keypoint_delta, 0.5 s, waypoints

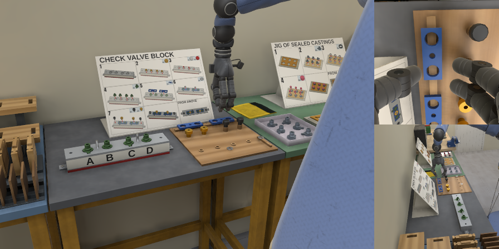R 129 427 1199, 1 100 -3, 31 -3 -95, 37, tips 0 -31 176, 15 29 178, -15 29 178. Camera 520, 0 39 92, 100 0 0

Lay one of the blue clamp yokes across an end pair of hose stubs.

R516524512499500495504500507t500500500i500500500m500500499
